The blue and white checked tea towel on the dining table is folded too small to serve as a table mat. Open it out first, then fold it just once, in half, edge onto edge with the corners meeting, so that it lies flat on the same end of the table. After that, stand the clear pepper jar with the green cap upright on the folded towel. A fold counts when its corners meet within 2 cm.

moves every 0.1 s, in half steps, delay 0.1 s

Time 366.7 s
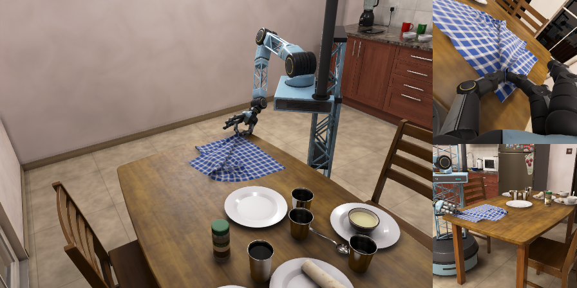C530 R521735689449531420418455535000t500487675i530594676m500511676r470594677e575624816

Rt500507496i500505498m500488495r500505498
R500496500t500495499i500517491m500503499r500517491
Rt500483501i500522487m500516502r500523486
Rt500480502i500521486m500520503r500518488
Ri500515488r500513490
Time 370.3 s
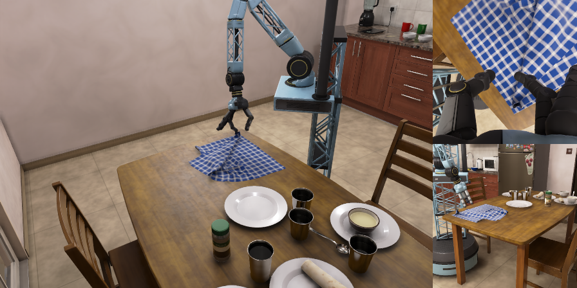C530 R520713656507591460402514514039t500468676i530625657m500530678r470625657e530538714

R483502403517488518500e487500417
R482504400515490518500
R479506394513492518500e482510412
R478508386513494518500e477520417
R480508384511494517500e477524419
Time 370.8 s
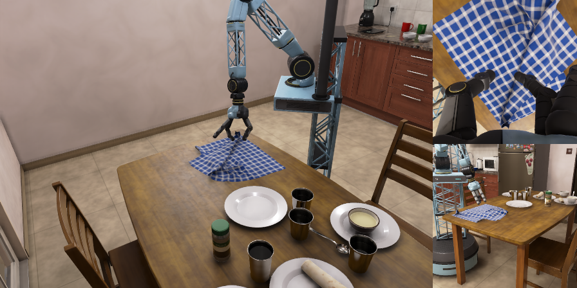C530 R515715630496596473400498507040t500468676i530625657m500530678r470625657e526540690

R480510386508494515500e477528421
R478512386506496513500e479532420
R480514400507498509500e481532430
R484512424509498503500e478532451
R489510443508498499500e472534474
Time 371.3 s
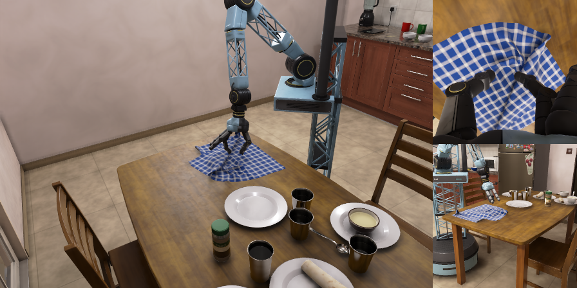C530 R510718605489598481401489503040t500468676i530625657m500530678r470625657e521547672

R490512451510500496500e467538483
R490516447512500496500e463546482
R487520431517500491500
R485526417520498489500
R488526423519498489500
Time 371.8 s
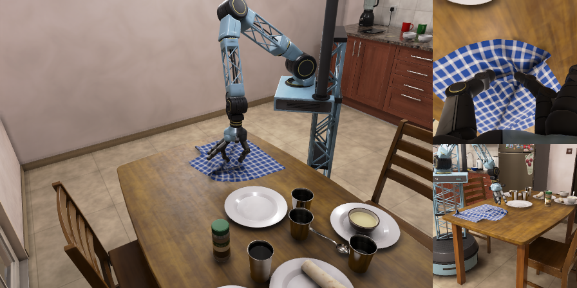C530 R507723589496600493400496502040t500468676i530625657m500530678r470625657e510562665

R493520442515498492500
R496508472
R498502490
R500500500
hold
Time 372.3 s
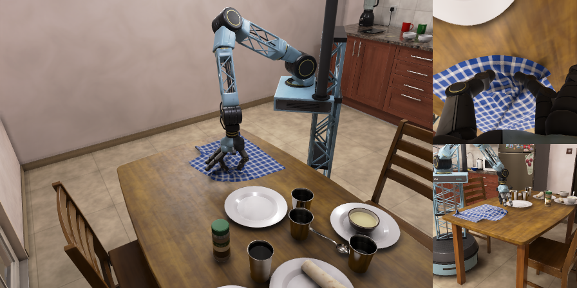C530 R506726581500600500400500500040t500468676i530625657m500530678r470625657e506570659

hold
hold
R499518496e491518493
R498538490500502500500e487530482
R498548488e488536474
R498542490e494528475
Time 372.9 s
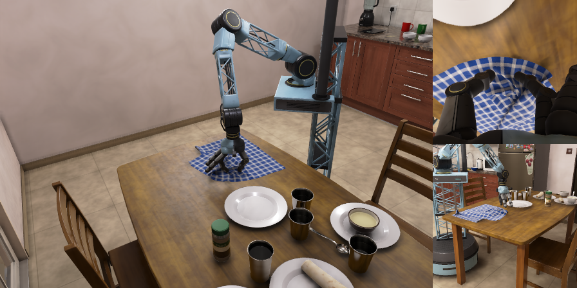C530 R506731580500600500400500501040t500468676i530625657m500530678r470625657e504575657

R499534496e495522481
R498530500e496518486
R500518500e497510492
Re499504496
hold
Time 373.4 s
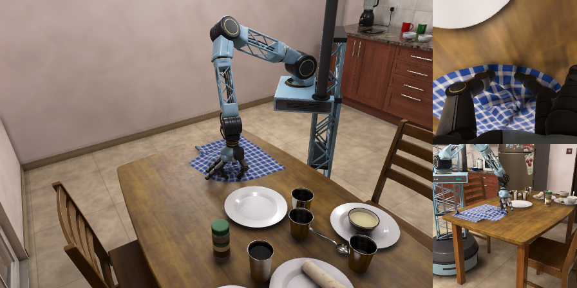C530 R506738579500600500400500501039t500468676i530625657m500531678r470625657e503579654

hold
Rt500499500
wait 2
R501502494500492502500t500499500
R505502483500478502500
R508502474500468500500e493518493
R510502472500464500500t500498501e489522496
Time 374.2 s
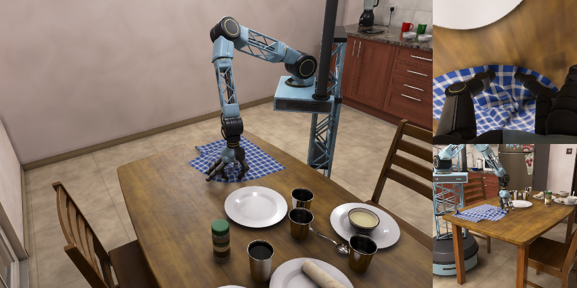C530 R507738577499600500401499489039t500468675i530625657m500531678r470625657e503580652

R508500472500462500500e491522495
R510500472500462500500e495520491
R510502470500462500500e495520491
R510502472500464502500e495518491
R509502478500472502500e496514490
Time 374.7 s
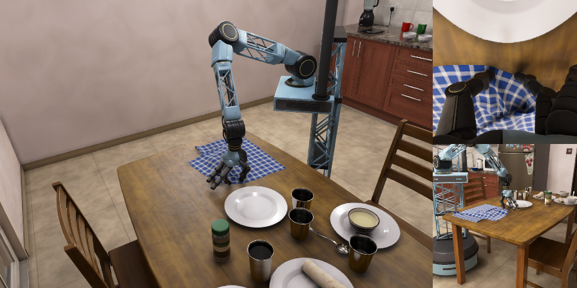C530 R509738570499600500409499458041t500467676i530625657m500531678r470625657e501585651

hold
R501502496498496500500
R500502500
hold
R498500500t500500499
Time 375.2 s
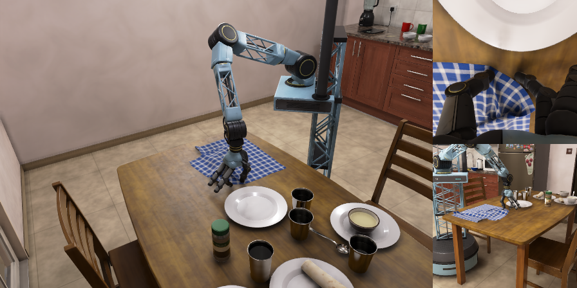C530 R510738568499600499413499451041t500467676i530625657m500531678r470625657e501586650

R496486501t500501500
R492474501
R478474501
R462486502500500502500
R452498501498500502500
R456500503
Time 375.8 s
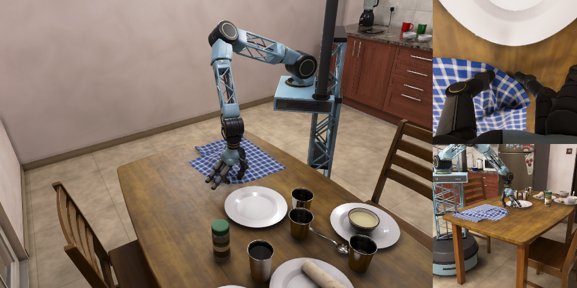C530 R504734568498600499412498452040t500467676i530625657m500531678r470625657e500584653

R466506503e490514512
R476514502500500502500e491518505
R488520500
R496520499
hold
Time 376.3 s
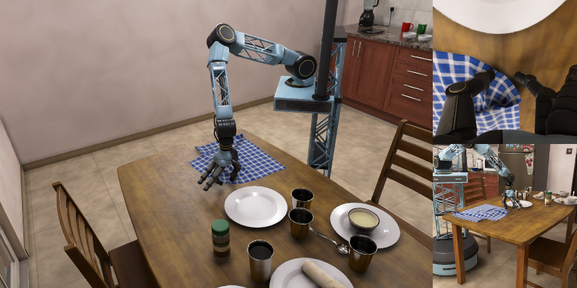C530 R497737569497600499412497452040t500467676i530625657m500531678r470625657e498588654

R500506498
R498502490
R499500480
R500500472
R499500470
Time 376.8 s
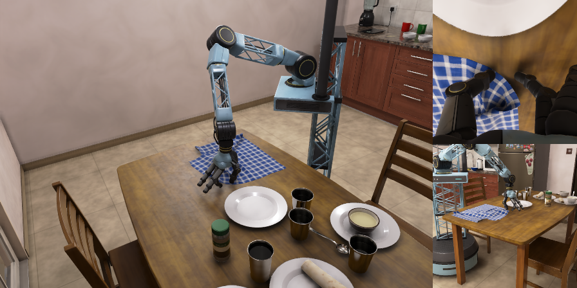C530 R497738566498600499413497452040t500467676i530625657m500531678r470625657e499590652

R500500472
R500496474
R500478484
R499454494e502476516
R493432509
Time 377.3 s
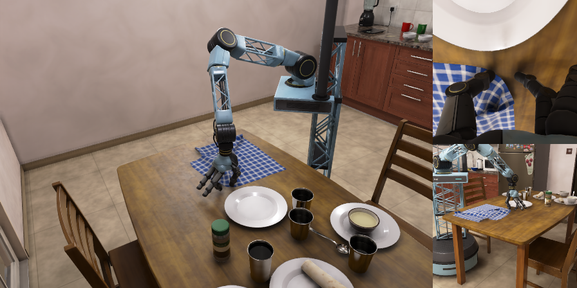C530 R497735560497600499412497452040t500467676i530625657m500531678r470625657e500589650

R487426522500502500500
R479444534500512500500
R471466545500522498500
R466486554500532498500e497478543
R462492555500538498500e497480543
